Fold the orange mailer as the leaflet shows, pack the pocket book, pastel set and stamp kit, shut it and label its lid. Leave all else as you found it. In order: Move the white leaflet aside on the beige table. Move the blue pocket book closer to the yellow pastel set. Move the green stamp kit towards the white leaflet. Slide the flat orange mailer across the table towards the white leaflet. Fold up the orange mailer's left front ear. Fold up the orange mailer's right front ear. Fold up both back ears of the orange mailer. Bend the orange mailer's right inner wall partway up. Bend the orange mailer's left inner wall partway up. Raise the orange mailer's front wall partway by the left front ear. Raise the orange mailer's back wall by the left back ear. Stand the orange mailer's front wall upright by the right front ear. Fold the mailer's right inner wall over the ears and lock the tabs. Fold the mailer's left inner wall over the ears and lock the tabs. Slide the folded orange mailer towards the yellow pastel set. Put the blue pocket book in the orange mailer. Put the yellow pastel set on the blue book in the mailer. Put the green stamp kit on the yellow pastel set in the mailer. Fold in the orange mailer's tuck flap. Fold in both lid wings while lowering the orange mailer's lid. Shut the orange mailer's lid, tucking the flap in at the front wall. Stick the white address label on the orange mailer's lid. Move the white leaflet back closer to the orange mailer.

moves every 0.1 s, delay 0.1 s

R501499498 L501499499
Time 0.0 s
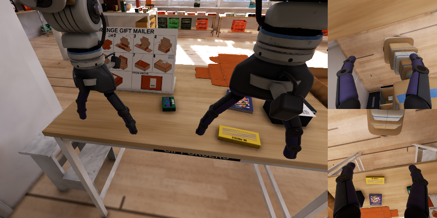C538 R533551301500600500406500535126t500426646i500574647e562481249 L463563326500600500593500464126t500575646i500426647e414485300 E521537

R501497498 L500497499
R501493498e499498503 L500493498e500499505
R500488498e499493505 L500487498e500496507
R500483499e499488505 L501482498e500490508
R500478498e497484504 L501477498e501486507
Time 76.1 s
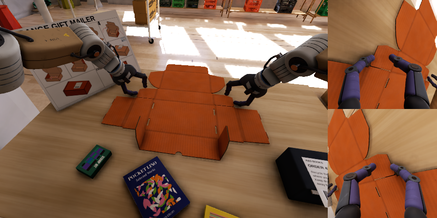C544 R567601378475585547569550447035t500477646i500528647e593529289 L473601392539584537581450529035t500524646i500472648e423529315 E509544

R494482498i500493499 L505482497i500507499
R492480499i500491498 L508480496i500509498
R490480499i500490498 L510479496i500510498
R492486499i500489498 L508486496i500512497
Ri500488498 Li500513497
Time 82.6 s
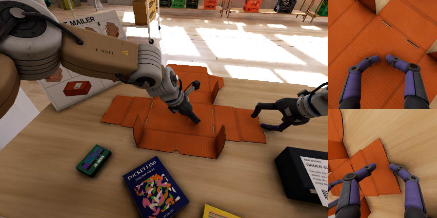C544 R583602347474584547569550448031t500477646i500524647e624526267 L523605354546584529554499416010t500516643i500488643e446520312 E509544

R496482500 Lt500511505
R493479500i500497500 Lt500513505
R489477501 Lt500513504i500490503
R485475501i500495499 Lt500514504i500490503
R478474502500500500500i500493499 L499505498t500514504i500490503
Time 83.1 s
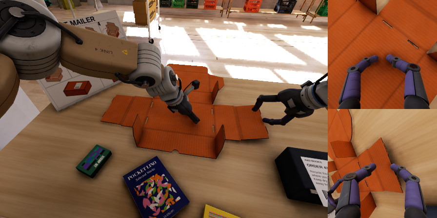C544 R580592348474584547569550447035t500477646i500528648e622521267 L523605355545584529555500416020t500519644i500482645e446520312 E509544

R476478502i500491498 Lt500514504i500489503
R483486501i500490498 Lt500514504
R496494500i500491498 Lt500514504i500490503
R513498498i500492498 Lt500514504i500490503
R526502496 Lt500514504
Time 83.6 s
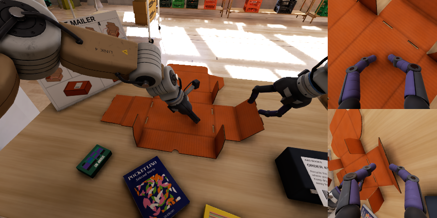C544 R575586348474585547569550447030t500477646i500523647e620518269 L523604355545584529555500416027t500522646i500478646e446520312 E509544

R533512494 Lt500514503
R530519494i500499500
R519514496i500504501
Ri500505501
hold
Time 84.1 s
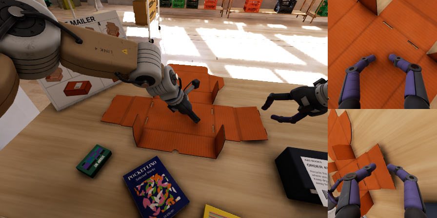C544 R588592347474584547568551447026t500477646i500520646e626522263 L523604355545584529555500416032t500524646i500476647e446520312 E509544

hold
Li500493502
Lt500511502
R499498500
R498498501 Li500494502
Lt500510502
Lt500509502
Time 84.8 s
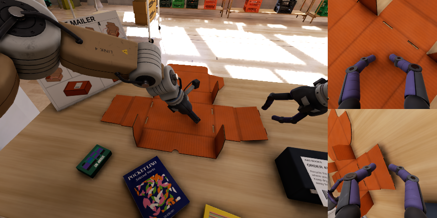C544 R588592347474584547569550447029t500477646i500522646e626522263 L523604355545584530555500416032t500525646i500476647e446520312 E509544

hold
R499499499 Lt500508502
R496510500500501500500e497503505 Lt500507501i500495502
R490524502500502500500e495510510
R484527503e493512513
R480519502e493510512 Lt500505501
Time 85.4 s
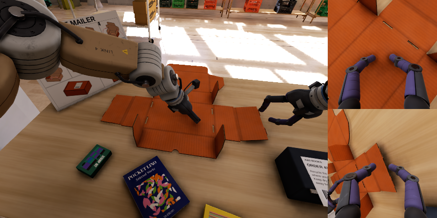C544 R586597348474585547568550446029t500477646i500522646e625524265 L523604355545584530555500416033t500526646i500476647e446520312 E509544

R479508502e492504511
R479497502e491498510 Lt500504501
R483485502 Li500496501
R485474502 Lt500503501
R486466502
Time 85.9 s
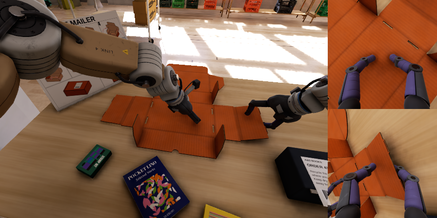C544 R576598349475584547568550446030t500477646i500523646e620523270 L523604355545584530555500416033t500526646i500476647e447520312 E509544

R484463502 Lt500502502i500497502
R479461503i500499500 Li500498502
R474462504
R469465504i500498500 Lt500502501i500499501
R464469505i500497500
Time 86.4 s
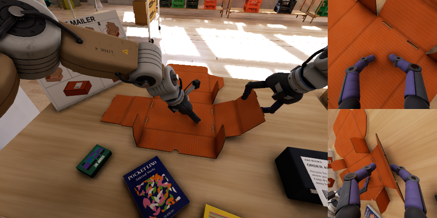C544 R568582351474584547567551446032t500477646i500525647e615515272 L523604355545584530555500416033t500524647i500475647e446520312 E509544

R460475506 Li500500501
R458480507i500496499 Lt500501500
R456486507i500496499
R456490507e464490515 L498507498i500501501
R473481503i500496499
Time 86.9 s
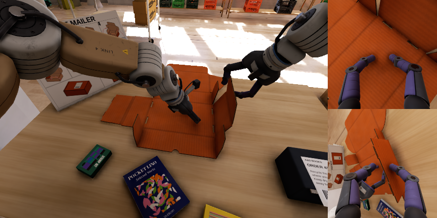C544 R548571354475584547568550446030t500477646i500524647e601508280 L523604355545584530555500416033t500525646i500475647e447520312 E509544

R497464499 Li500501501
R509465497 Lt500499500
R507482498i500499499 Li500501501
Ri500502500
Lt500498500
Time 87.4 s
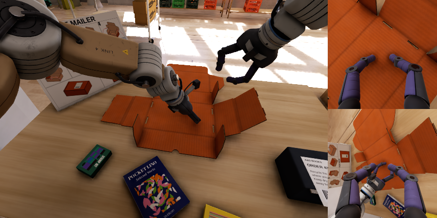C544 R544559355474584547568551446027t500477646i500520646e595501279 L523604355545584530555500416033t500525646i500476647e447520312 E509544

hold
Li500502500
hold
R501500499 Lt500497500i500503500
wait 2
Lt500497500i500504500
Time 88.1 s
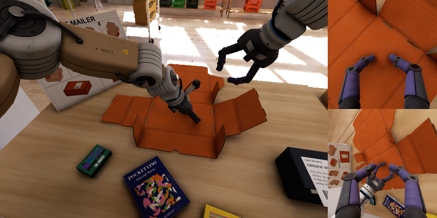C544 R544559355474584547568551446029t500477646i500522646e596501279 L524604355545584530555500416033t500524646i500475647e447520312 E509544

hold
R499499499 L497503498i500505500
R498500498501498498500 L495492499498499501500e501493498
R495504498502494494500 L488483501497495501500t500497499
R489510496504485487500 L473481504494488500500t500500499i500501500
R482517495506477481500 L456488507491481499500t500501500i500498500
R478520497506475480500 L446493510488477498500t500502500
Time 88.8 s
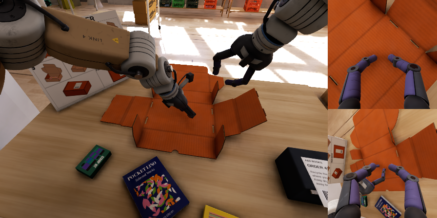C544 R541563354478586547580543459029t500477646i500522646e593500279 L515599356541586529564495423026t500522646i500480647e443515311 E509544

R476522500505476483500 L443494512488476497500
R475523503505479487500 L441493513488475495500
R475522505505481492500 L442494512488475494500
R475522505504480494500 L442494511489475494500
R475523504505477494500 L442494511490475493500
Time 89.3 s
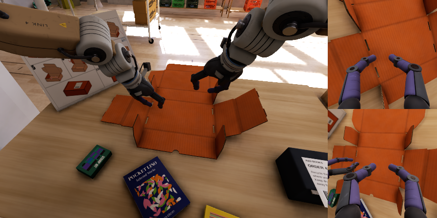C544 R529575356481586547597523498029t500477646i500522646e582502284 L487597362537589527588476460029t500523646i500477647e422514311 E509544

R473524503506473493500 L442494511491475491500
R473525502506471492500 L442495511491475491500
R471527501506471492500 L443494511492475490500
R472527501506474493500 L445494510494475490500e464507484
R475524501506479495500 L451495509496478491500
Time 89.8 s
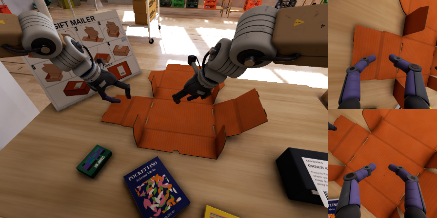C544 R515589357471585543589507545029t500477646i500522646e574510289 L457594368539587530590457506029t500523646i500477647e398517305 E509544

R480524501504484496500 L460498507497482492500
R488526501503491498500 L478509504498489495500
R495528500 L493519501499494498500
R500525499501499500500 L502521499
R501519499 L506516498501500500500
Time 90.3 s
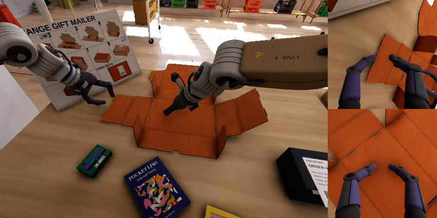C544 R507604358467585542578500562029t500477646i500522646e567521292 L443600371540584536581449529029t500523646i500477647e387523300 E509544

R500510498 L507509497
Ri500501501 L509503497
Rt500498501 L509499498
L509499499
hold
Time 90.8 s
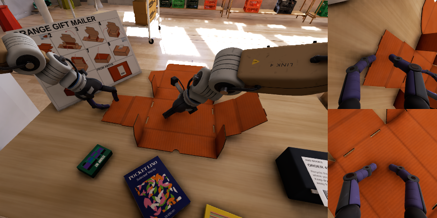C544 R507604359466584542578500562028t500478645i500523646e567522293 L446603371540584537582449528031t500523646i500476647e389524302 E509544

L505498498
Rt500497502 L505493498
Ri500501502 L506488498
L507482498i500505499
Rt500497502 L509479497i500507498
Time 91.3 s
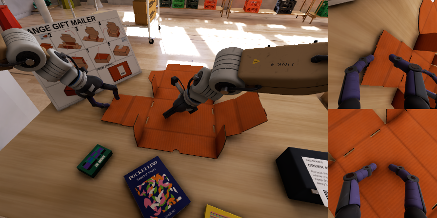C544 R507604359466584542578500562028t500477646i500522646e567522293 L447600371539584537582450528035t500523646i500472648e389523302 E509544

L512477496i500509498
Rt500496501 L517475495i500510497
L523474494i500512497
L525477494i500513497
Ri500502502 L518486495i500512498
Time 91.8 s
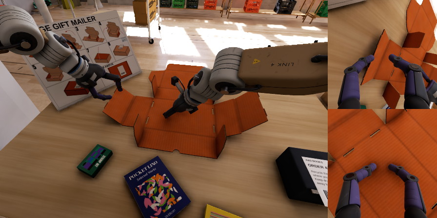C544 R507604359466584542578500562028t500477646i500522646e567522293 L454588370539584537582450528033t500523646i500474646e392518302 E509544

Rt500496502i500503502 L505495499i500510498
L487498502i500507499e494499496
L474502504
Ri500504501 L467511505i500502500
L470519504i500500501
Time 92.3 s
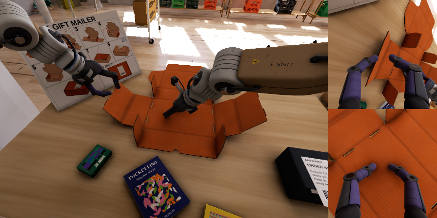C544 R507604359466584543578500562028t500477646i500522647e566522293 L449587371540584536582449528023t500523646i500484645e390516301 E509544

Ri500505501 L482513502i500495501
R501508498 L494503500i500494501
hold
Li500497501
Rt500495502i500505502
hold
